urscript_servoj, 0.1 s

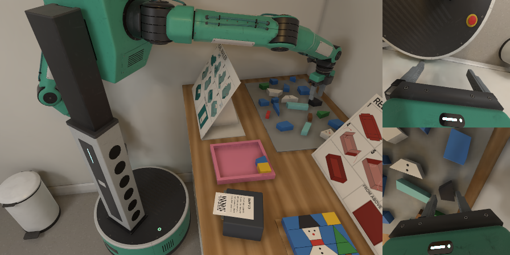R joints 78 58 -113 43 -69 64 -82, 599 -710 918, -1 0 -100, 89 -46 -1, 48. L joints -27 15 -26 67 1 -37 69, 85 241 467, -1 0 -100, -64 76 0, 110. Torso joints 780. Base. Camera -564 -813 1593, 63 45 -63, 55 -83 -5
servoj([1.3653, 1.0173, -1.9684, 0.7485, -1.2085, 1.1190, -1.4273]) # right
rq_move(143) # right
servoj([-0.4716, 0.2544, -0.4536, 1.1648, 0.0164, -0.6377, 1.2023]) # left
rq_move(0) # left
set_torso([0.780])
set_base([0.000, 0.000, 0.0000])

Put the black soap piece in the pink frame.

servoj([1.3438, 1.0082, -1.9622, 0.7313, -1.1998, 1.1084, -1.4370]) # right
set_base([0.000, 0.000, -0.0001])
